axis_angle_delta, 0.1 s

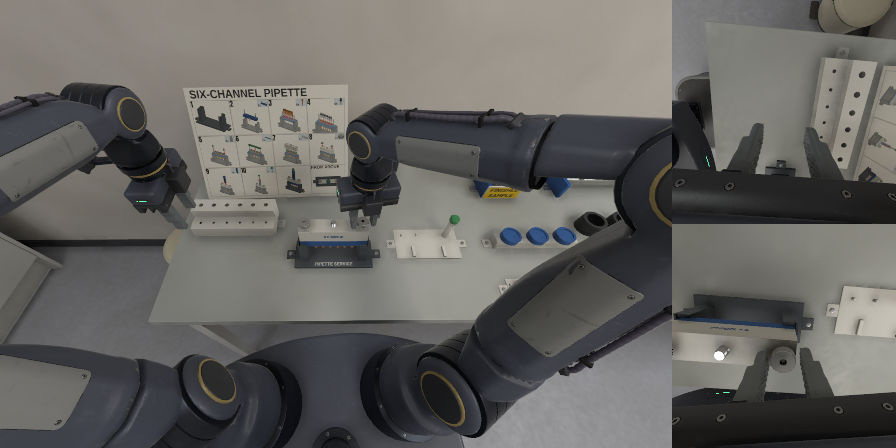R 371 -99 935, 0 0 -100, 8 -100 0, 33. L 396 265 976, 0 0 -100, 100 -9 0, 42. Base. Head -6 55. Camera 43 -6 1409, 56 -6 -82, -10 -100 0

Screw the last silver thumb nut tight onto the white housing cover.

right position: 0.0 0.0 0.0; rotation: 0.00 0.00 1.00 11.9; gripper: 1.9
left position: 0.0 0.0 0.0; gripper: 4.3
base: 0.0 0.0 0.0
head: 0.1 0.0
